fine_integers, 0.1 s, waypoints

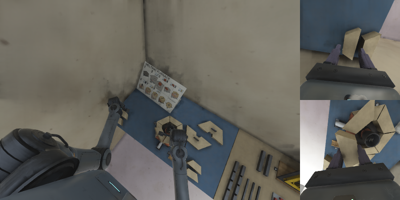R 355 -43 196, 0 0 -100, 86 50 0, 45. L 321 416 91, 0 0 -100, -100 -2 0, 57. Base. Camera 209 35 1018, 34 24 -91, 58 -81 0
35506,-4256,19583,15650,27212,-9,4459,32128,41625,9076,-22436,21956,25,5659,0,0,0

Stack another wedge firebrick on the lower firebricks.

35512,-4253,19416,15744,27175,-83,3288,32160,41587,8681,-22228,22154,-66,5659,3,7,-3
